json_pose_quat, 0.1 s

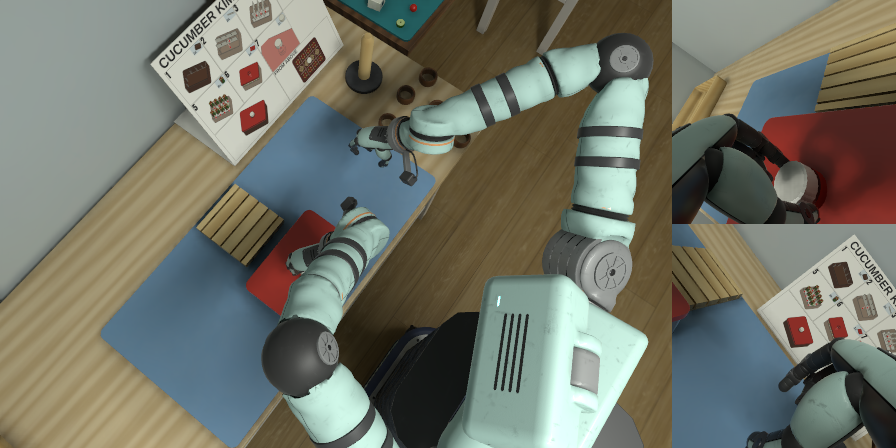R 514 -242 161, 0 0 -100, 98 18 0, 28, tips 13 11 104, 13 67 105, 6 37 62. L 483 0 110, 0 0 -100, -63 -78 0, 23, tips 13 -15 105, 12 -64 105, 6 -36 62. Base. Camera 300 165 1105, 18 -26 -95, -80 -60 1
{"right": {"position": [0.514, -0.242, 0.161], "rotation": [0.002, 0.641, 0.767, 0.002], "gripper": 0.028, "thumb": [0.013, 0.011, 0.104], "index": [0.013, 0.067, 0.105], "middle": [0.006, 0.037, 0.062]}, "left": {"position": [0.483, 0.000, 0.110], "rotation": [0.002, 0.943, -0.334, 0.000], "gripper": 0.023, "thumb": [0.013, -0.015, 0.105], "index": [0.012, -0.064, 0.105], "middle": [0.006, -0.036, 0.062]}, "base": [0.000, 0.000, 0.000]}

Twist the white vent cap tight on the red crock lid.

{"right": {"position": [0.515, -0.242, 0.161], "thumb": [0.013, 0.010, 0.104], "middle": [0.006, 0.037, 0.061]}, "left": {"position": [0.483, 0.000, 0.111], "rotation": [-0.001, 0.930, -0.367, 0.001], "gripper": 0.020, "thumb": [0.012, -0.019, 0.105], "index": [0.012, -0.060, 0.105]}}
